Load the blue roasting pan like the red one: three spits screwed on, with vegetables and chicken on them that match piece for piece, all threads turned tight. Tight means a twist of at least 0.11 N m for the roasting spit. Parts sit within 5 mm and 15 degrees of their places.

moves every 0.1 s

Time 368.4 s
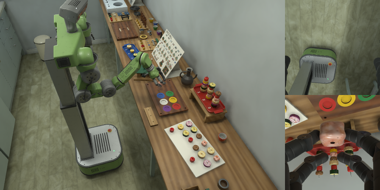C545 R532754533557582499504499600029t518478646i518523647m482514644r482486644e438745509 L355781728500600500593500536126t518574647i518426647m482426647r482574647e374727654

B501537500
B501542500
B500545500
B500548500
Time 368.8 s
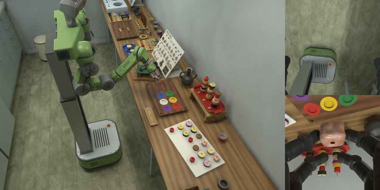C545 R528754547557582499504499600029t518478646i518523647m482514644r482486644e433745526 L351781743500600500593500536126t518574647i518426647m482426647r482574647e369727671

B501552500
B501555500
B500557500
B500558500
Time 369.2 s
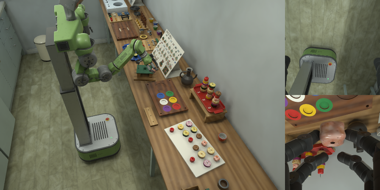C545 R521754573557582498504499600029t518478646i518523647m482514644r482486644e427745549 L345782768500600500593500536126t518574647i518426647m482426647r482574647e363727694

B500560500
B501559500
B501559500
B500559500
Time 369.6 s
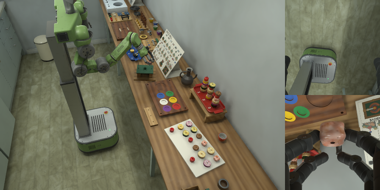C545 R514754598557582498504499600029t518478646i518523647m482514644r482486644e420745574 L338782794500600500593500536126t518574647i518426647m482426647r482574647e356727719

B500557500
B501555500
B501552500
B500549500
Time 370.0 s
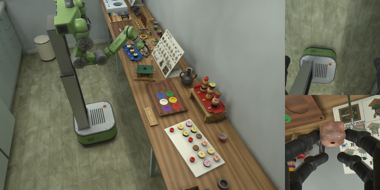C545 R508754622557582498504499600029t518478646i518523647m482514644r482486644e414745597 L331782817500600500593500536126t518574647i518426647m482426647r482574647e350727742

B500545500
B500541500
B500536500
B500531500
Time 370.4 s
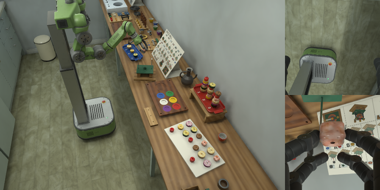C545 R503754639557582498504499600029t518478646i518523647m482514644r482486644e409745614 L326782835500600500593500536126t518574647i518426647m482426647r482574647e345727759

B501526500
B501520500
B500514500
B500508500
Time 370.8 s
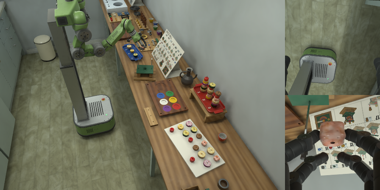C545 R501754648557582498504499600029t518478646i518523647m482514644r482486644e406745623 L324782844500600500593500536126t518574647i518426647m482426647r482574647e343727768

hold
hold
hold
hold
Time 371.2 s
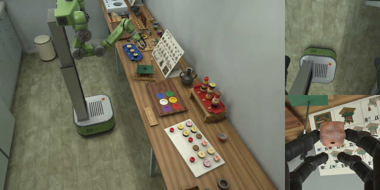C545 R501754648557582498504499600029t518478646i518523647m482514644r482486644e406745624 L324781844500600500593500536126t518574647i518426647m482426647r482574647e343727769

hold
R494501512500498500500
R489504524500495500500
R484507538500491500500
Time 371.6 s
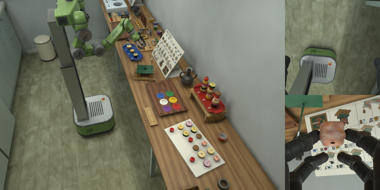C545 R499755654557582500501499600029t518478646i518523647m482514644r482486644e405746625 L324782844500600500593500536126t518574647i518426647m482426647r482574647e343727769

R480508548500489500500
R478509554500488500500
R478510556500488500500
R477510557500488500500
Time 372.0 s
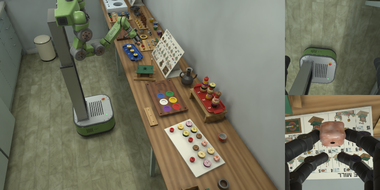C545 R491758674557582508486500599029t518478646i518523647m482514644r482486644e403747630 L324782844500600500593500536126t518574647i518426647m482426647r482574647e343727769

R477509557501487500500
R477510557501487500500
R477510556501488500500
R478510554501490500500
